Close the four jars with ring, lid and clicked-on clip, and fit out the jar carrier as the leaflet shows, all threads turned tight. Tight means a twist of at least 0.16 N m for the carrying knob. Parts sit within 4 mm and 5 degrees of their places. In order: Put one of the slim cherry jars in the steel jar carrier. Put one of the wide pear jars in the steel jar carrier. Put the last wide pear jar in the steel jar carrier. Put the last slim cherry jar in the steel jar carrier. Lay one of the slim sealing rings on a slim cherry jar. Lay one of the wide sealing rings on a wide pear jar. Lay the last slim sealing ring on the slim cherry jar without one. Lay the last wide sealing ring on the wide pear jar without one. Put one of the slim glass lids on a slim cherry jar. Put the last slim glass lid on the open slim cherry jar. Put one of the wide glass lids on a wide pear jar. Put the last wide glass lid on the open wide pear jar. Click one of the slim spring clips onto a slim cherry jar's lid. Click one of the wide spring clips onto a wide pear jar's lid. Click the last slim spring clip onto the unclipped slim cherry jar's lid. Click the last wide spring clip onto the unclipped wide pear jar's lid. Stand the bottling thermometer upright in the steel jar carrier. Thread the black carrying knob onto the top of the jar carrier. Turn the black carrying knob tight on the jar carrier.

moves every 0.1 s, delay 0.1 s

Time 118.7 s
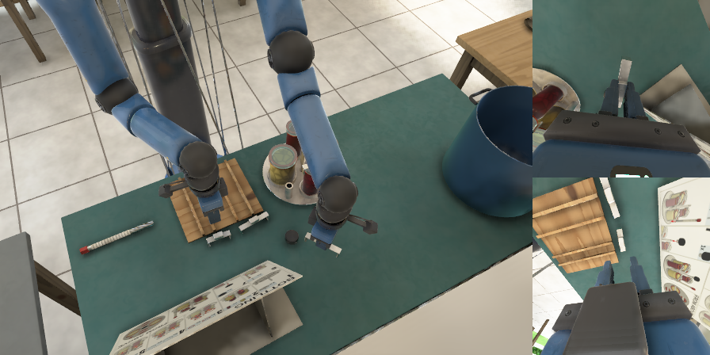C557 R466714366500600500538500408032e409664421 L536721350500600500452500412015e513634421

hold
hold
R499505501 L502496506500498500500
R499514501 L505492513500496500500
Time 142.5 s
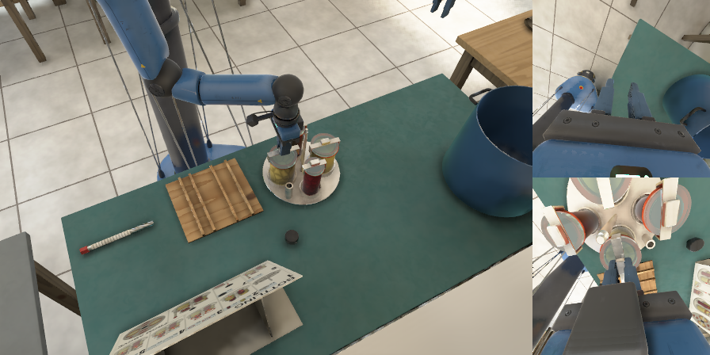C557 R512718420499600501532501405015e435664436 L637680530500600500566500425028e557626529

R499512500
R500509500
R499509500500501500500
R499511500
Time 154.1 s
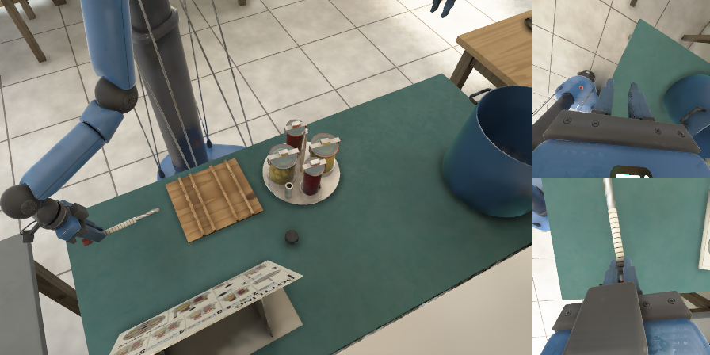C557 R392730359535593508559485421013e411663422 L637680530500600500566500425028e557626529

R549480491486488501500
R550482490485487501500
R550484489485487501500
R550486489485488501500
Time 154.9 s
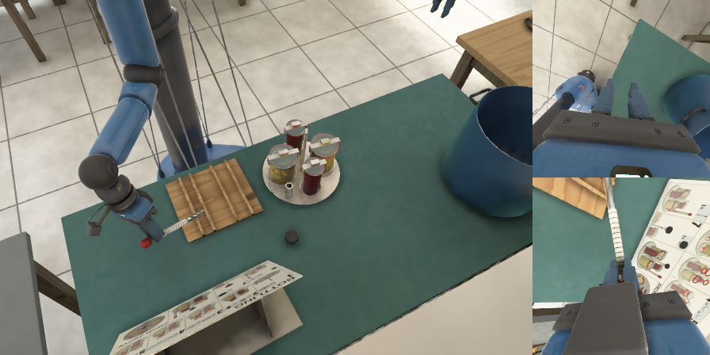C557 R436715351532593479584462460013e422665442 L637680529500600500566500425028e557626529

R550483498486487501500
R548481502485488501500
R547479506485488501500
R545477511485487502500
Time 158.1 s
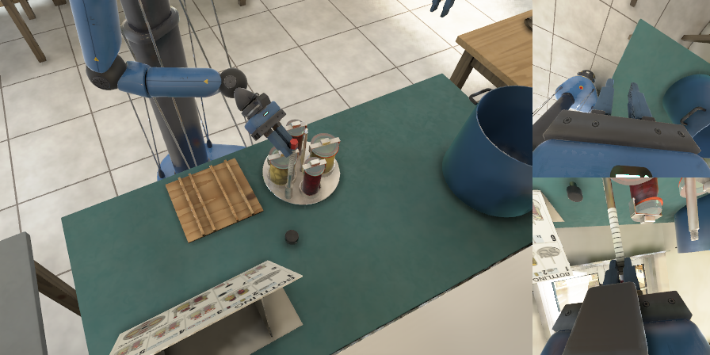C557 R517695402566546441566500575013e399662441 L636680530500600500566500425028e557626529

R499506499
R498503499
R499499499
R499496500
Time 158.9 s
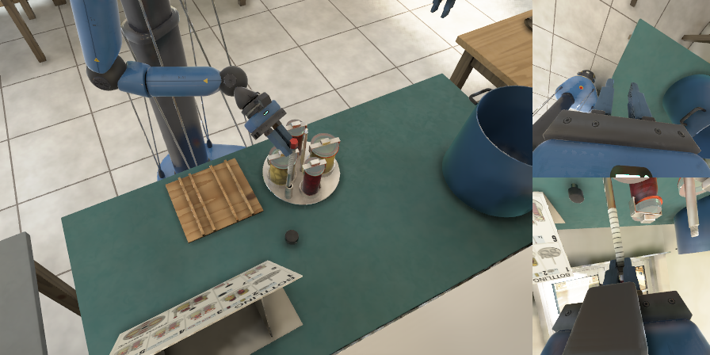C557 R517694402565549442566500575012e399662441 L637680529500600500566500425028e557626529

hold
R500503500
R500507500
R500508500
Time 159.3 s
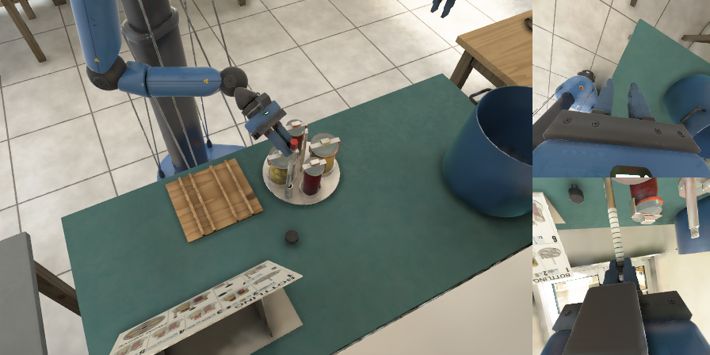C557 R517695401565549442566500575013e399662441 L637680529500600500566500425028e557626529

R499509500500501500500
hold
hold
R499510499
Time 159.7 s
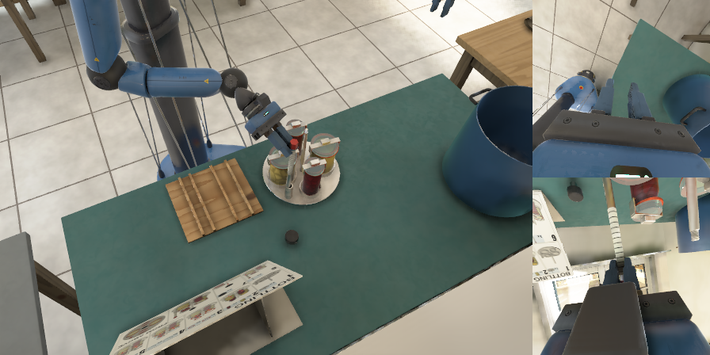C557 R517695402566546441567500574013e399662440 L636680530500600500566500425028e557626529

hold
R498509499
R498506499
R498502499
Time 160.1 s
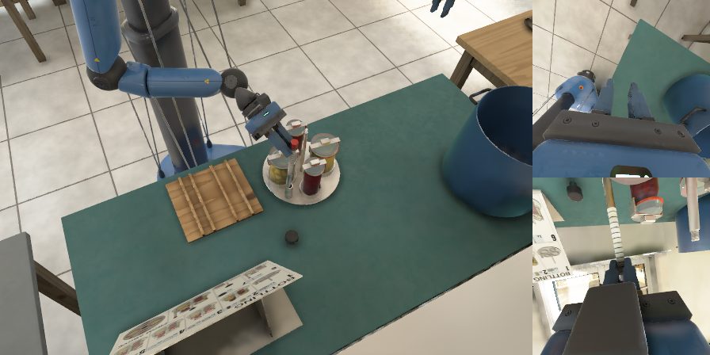C557 R517695402566546441567500574013e399663440 L637680530500600500566500425028e557626529

R499499499
R500496499
R500495500
hold
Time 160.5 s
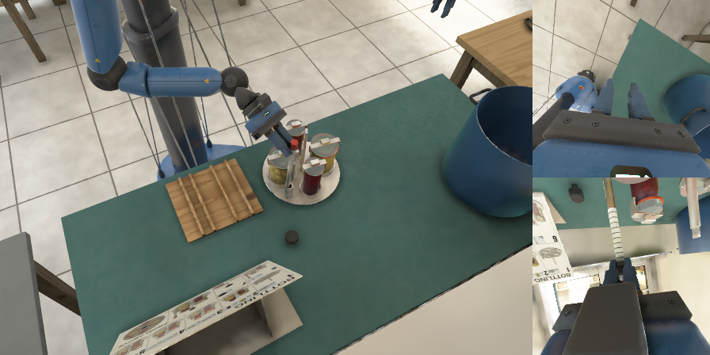C557 R517695401565549441567500574013e399663441 L637680529500600500566500425028e557626529

hold
hold
R501502499499499499500
R502504498
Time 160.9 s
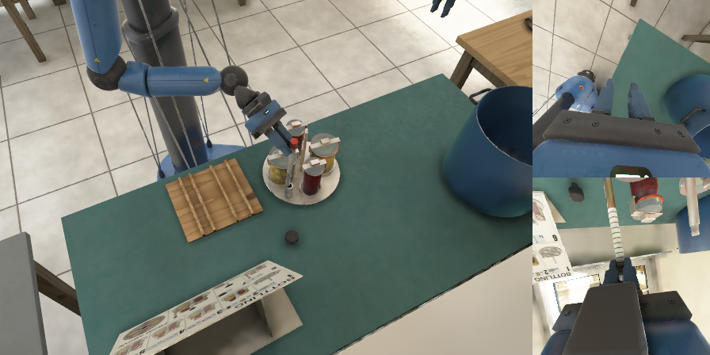C557 R517694401565548441567500574013e399663441 L637680530500600500566500425028e557626529

R501505499499500499500
R500506499
R499507500
R499510500
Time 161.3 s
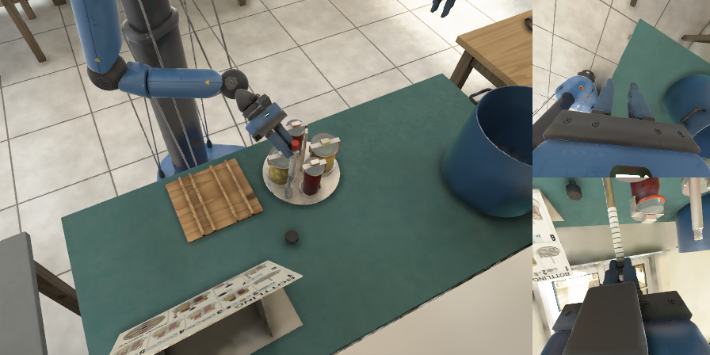C557 R518695401566546441567500575013e399663441 L637680530500600500566500425028e557626529

hold
hold
hold
R499506499
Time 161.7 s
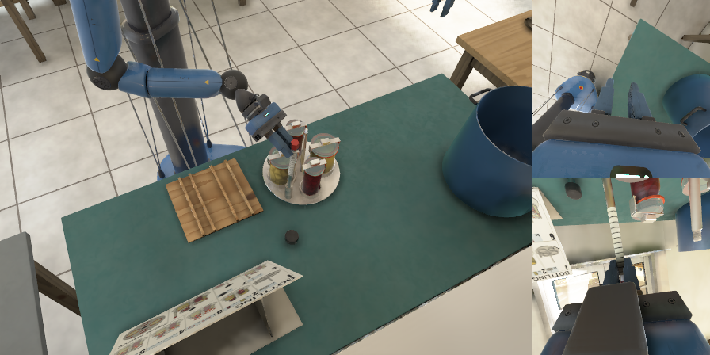C557 R518696401567544440567501575013e399663441 L636680530500600500566500425028e557626529

R499503499
R499499499
R499496500
R500495500
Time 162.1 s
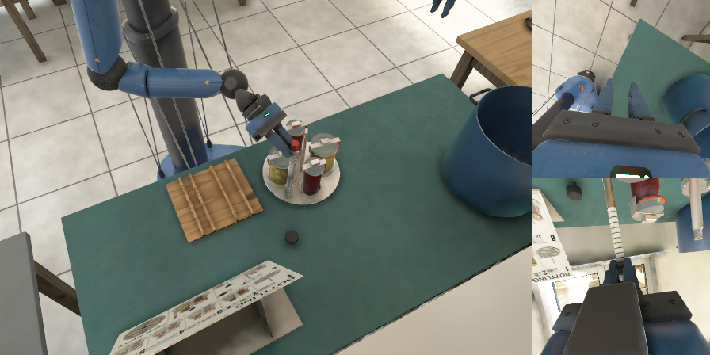C557 R518695401566547441567500575013e399663441 L637680529500600500566500425028e557626529

hold
hold
hold
R498502502499500499500
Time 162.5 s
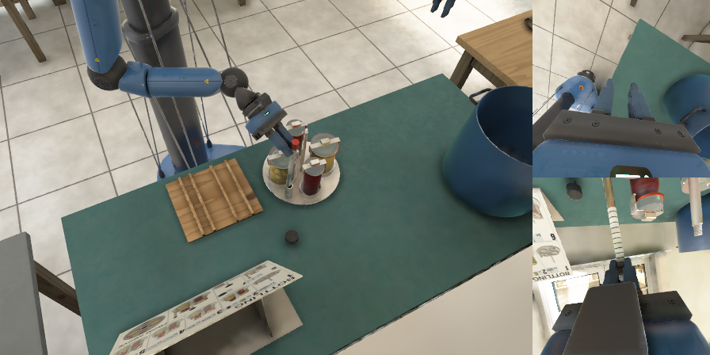C557 R518694401566547441567500575012e399663441 L637680530500600500566500425028e557626529

R497504503499500498500
R497505503
R497506502499500499500
R498507501
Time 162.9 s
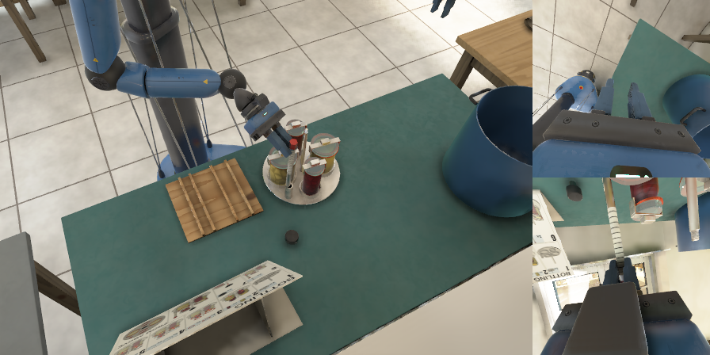C557 R517696402567544440567500575013e398662440 L637680529500600500566500425028e557626529

R499510500
hold
hold
hold
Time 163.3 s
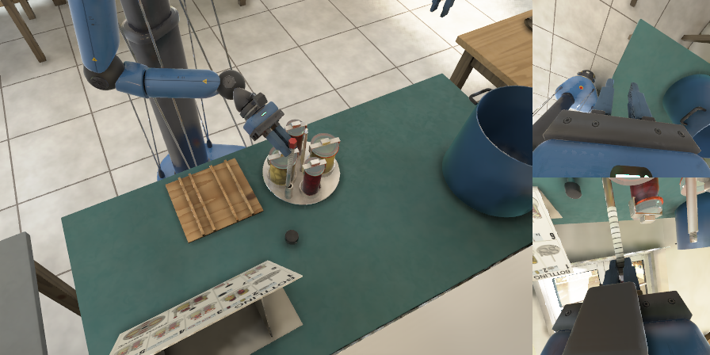C557 R516696402568542439567500575013e398662440 L636680530500600500566500425028e557626529

R499507499
R498503499
R499499499
R499496500
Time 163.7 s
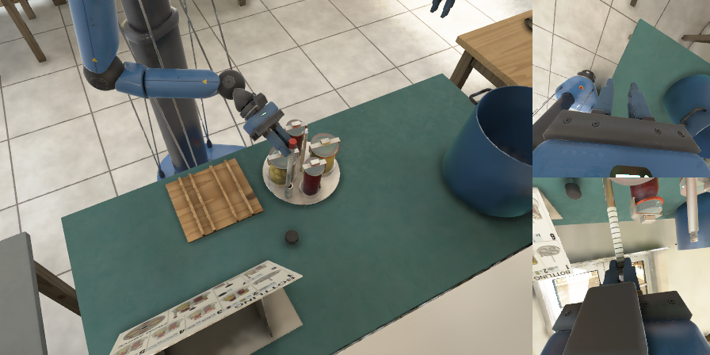C557 R516696402568543440566500575013e397662440 L637680530500600500566500425028e557626529

R500495500
hold
hold
hold
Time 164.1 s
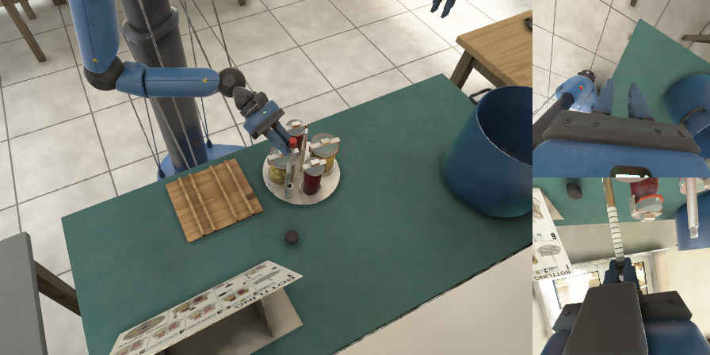C557 R516694402567544440567500575013e397662440 L637680529500600500566500425028e557626529

R501502500
R503504500
R503505500
R502506500
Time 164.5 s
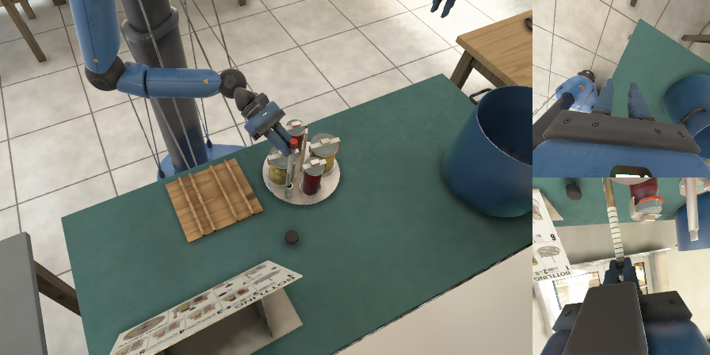C557 R517696402567544440567500575012e398662440 L637680529500600500566500425028e557626529

R501507500
R499510500500500500500
R499510500
hold
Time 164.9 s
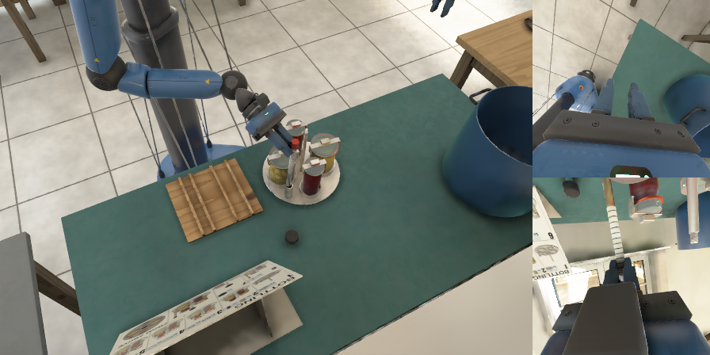C557 R518696402568541439567501575013e399662440 L636680530500600500566500425028e557626529

hold
R499506499
R498503500
R498499500
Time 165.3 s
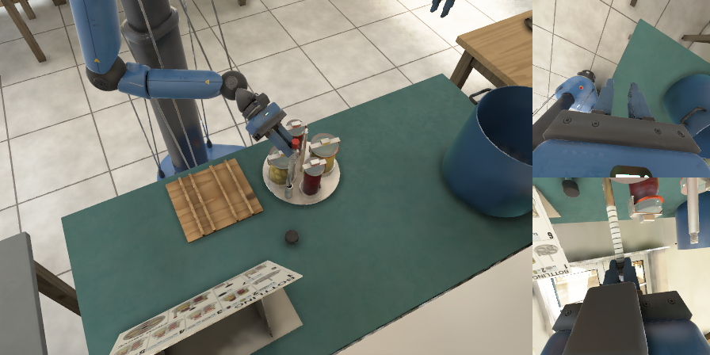C557 R518696402568542439567501575013e399662440 L637680530500600500566500425028e557626529

R499496500
R500495500
hold
hold
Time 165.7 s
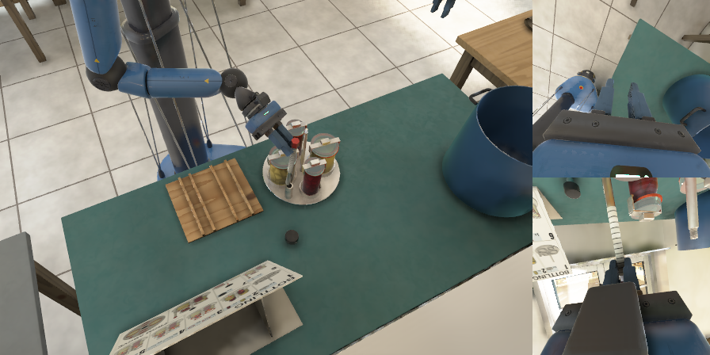C557 R518695402567544440567500575013e399662440 L637680529500600500566500425028e557626529

hold
R498502498499499499500
R497504497499499498500
R497505497499500498500
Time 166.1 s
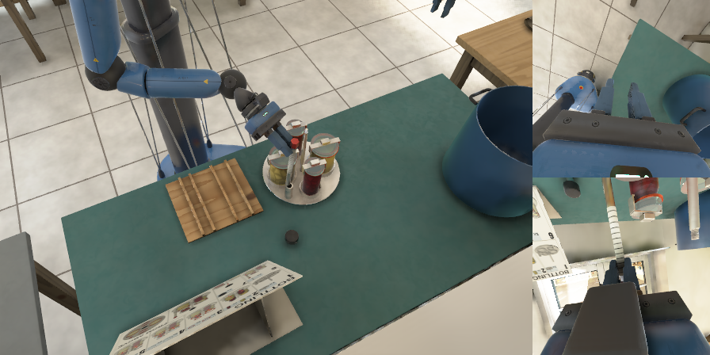C557 R517695402568543440566500575012e398662440 L637680529500600500566500425028e557626529

R498506498
R498508498499500500500
R498510499
hold
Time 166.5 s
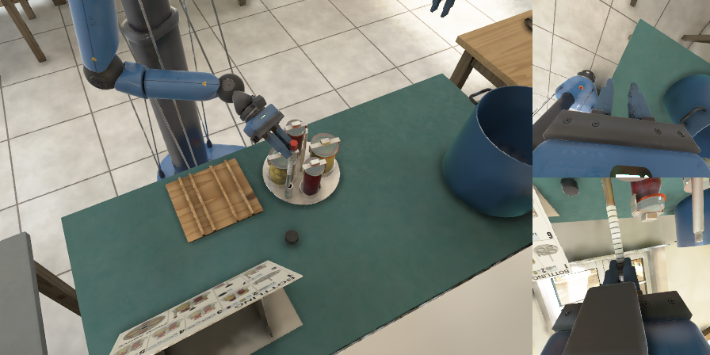C557 R517696401570539440566499575013e397662441 L637680530500600500566500425028e557626529

R498510498
hold
hold
R498507499
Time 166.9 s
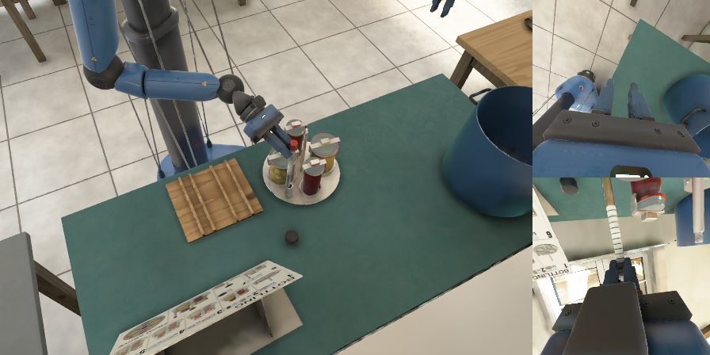C557 R517696401570538440566499575013e397662441 L637680530500600500566500425028e557626529

R498503499
R498499499501501502500
R499496500500501501500
R502494502499500499500
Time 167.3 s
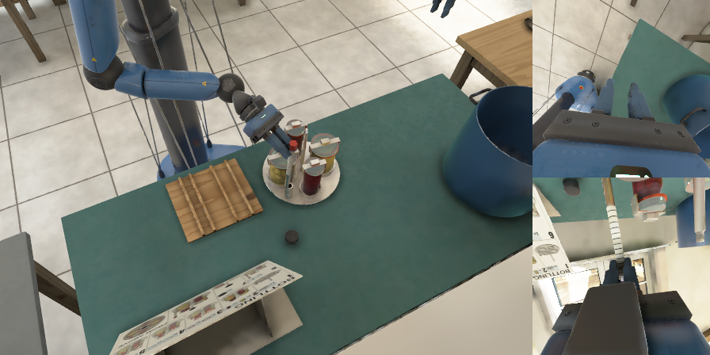C557 R517696401569540439566500575013e397662441 L637680529500600500566500425028e557626529

R503496503498500498500
R502498503
hold
hold
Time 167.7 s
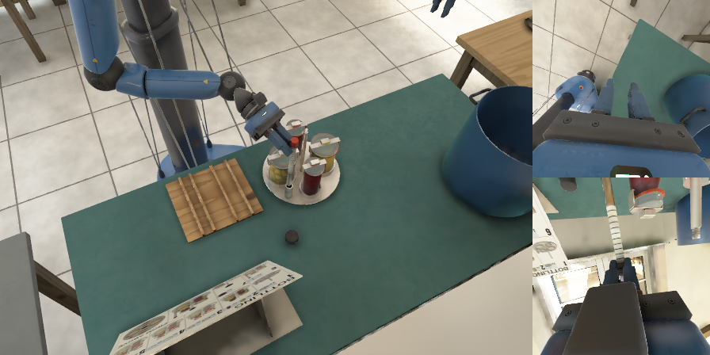C557 R518694402569538439566500575013e398662440 L637680530500600500566500425028e557626529

hold
R500501499
R501501499
R501502500
R500502500
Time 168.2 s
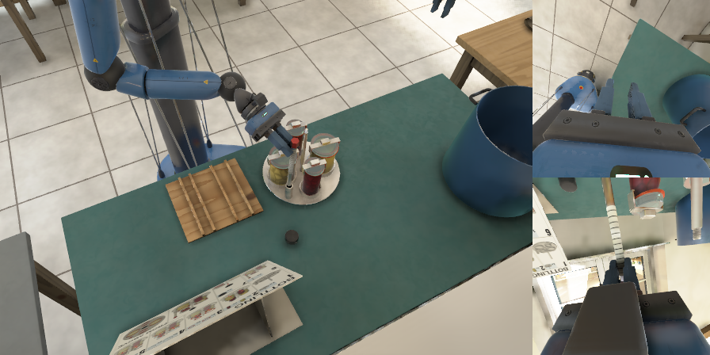C557 R518694401569538439566500575012e398662440 L637680529500600500566500425028e557626529

R500503500
R500504500
R500504500
R499504500
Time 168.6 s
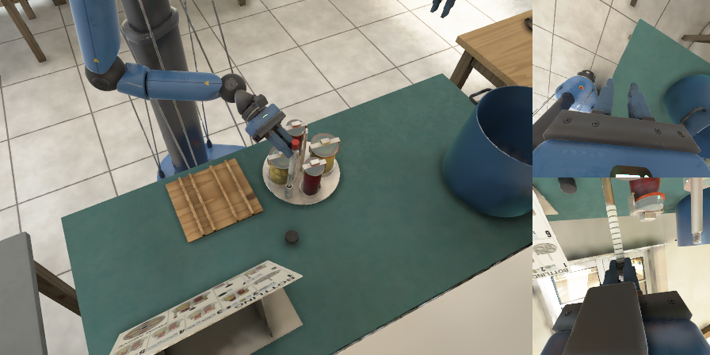C557 R518696402569538439566500575012e398662440 L637680529500600500566500425028e557626529

R499504500
R499504501
R500502501
R500500500
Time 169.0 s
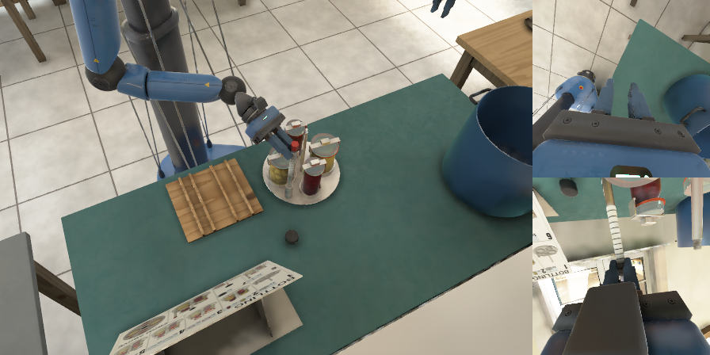C557 R518698402569537439566500575013e398662440 L637680529500600500566500425028e557626529

hold
hold
R499504501499500499500
R498509501
R498511502499500499500
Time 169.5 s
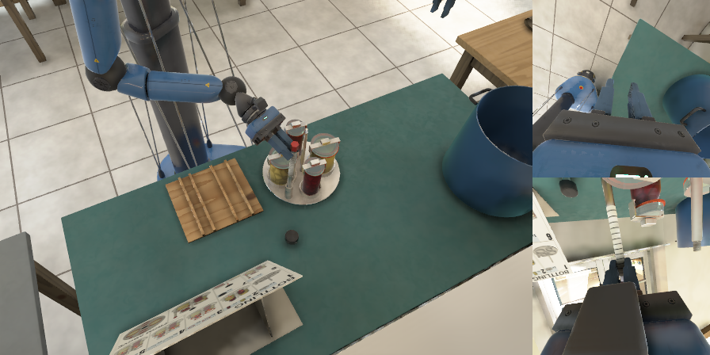C557 R518699402570537438566500575012e398662440 L637680529500600500566500425028e557626529

R498513502499500499500
R499514501
R499515500
R499515500
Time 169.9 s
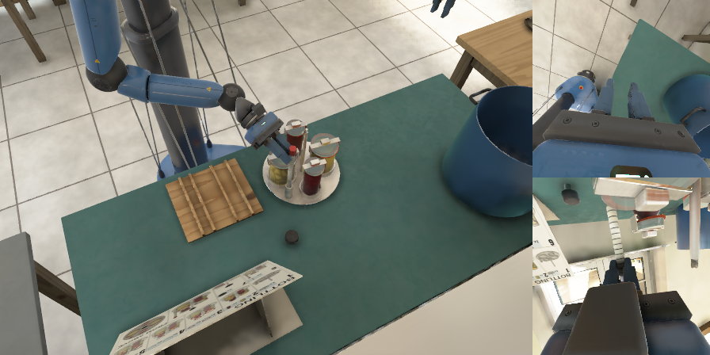C557 R517704402570535438566500575012e399663440 L637680529500600500566500425028e557626529

R499513500
R500510500
R500507500
hold
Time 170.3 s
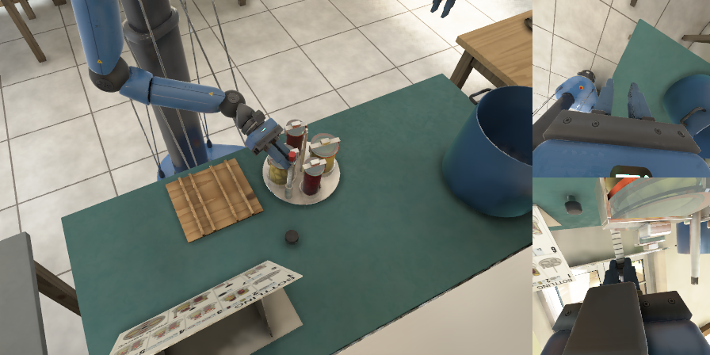C557 R517710402570535438566500575012e401663440 L637680529500600500566500425028e557626529

R499501500
hold
hold
R500501500500500500517
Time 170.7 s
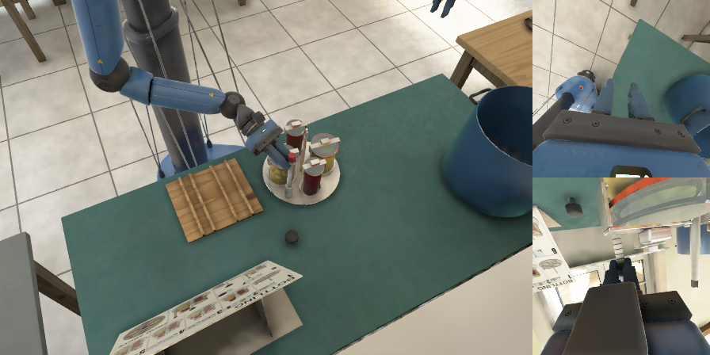C557 R517711402570535438566500575013e401663440 L637680530500600500566500425028e557626529

hold
hold
hold
hold
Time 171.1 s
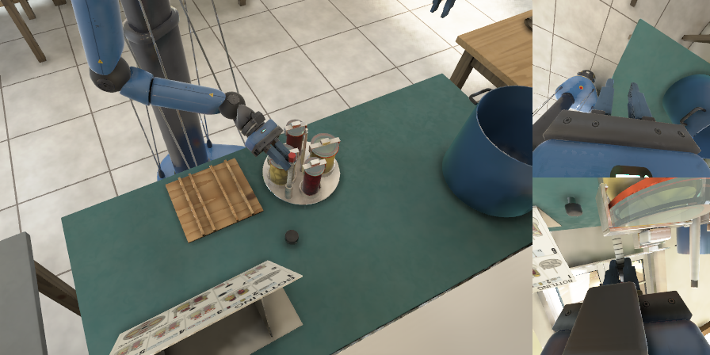C557 R517711402570535438566500575018e401663440 L637680530500600500566500425028e557626529

hold
hold
hold
hold
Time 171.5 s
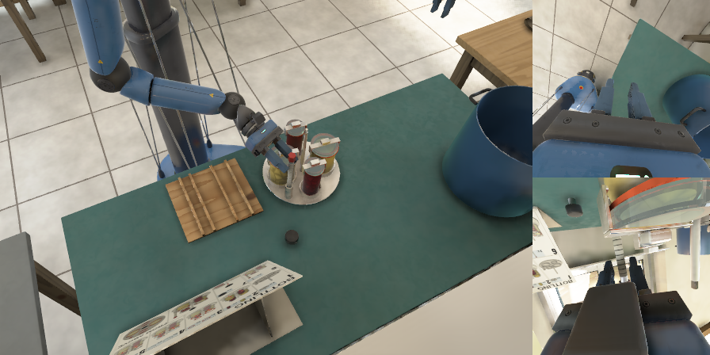C557 R517711402570535438566500575030e401663440 L637680529500600500566500425028e557626529

hold
R494497505
R488494511
R480490518
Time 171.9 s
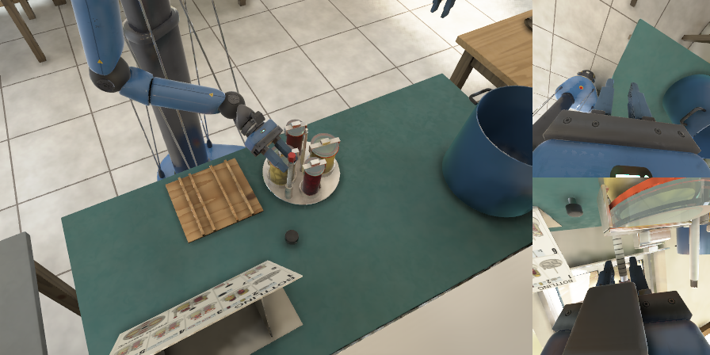C557 R516711403570535438566500575030e400663439 L637680529500600500566500425028e557626529

R474488520501501501528
R475495507505502504500
R480504491509503507500
R484510480512504509500
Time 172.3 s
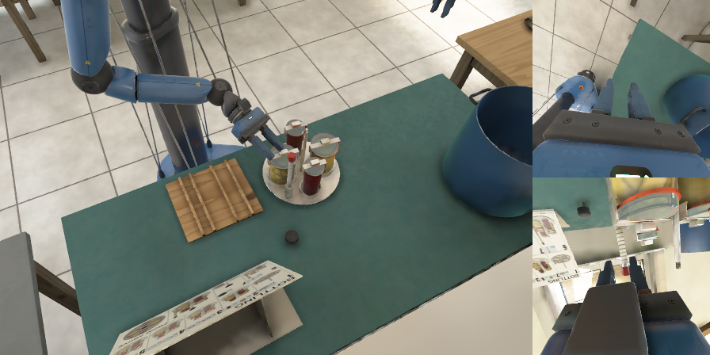C557 R506707409568539438567499574030e391660435 L637680530500600500566500425028e557626529

R486512476514505510500
R488514474514505511500
R490514474514505511500
R494515474514505510500
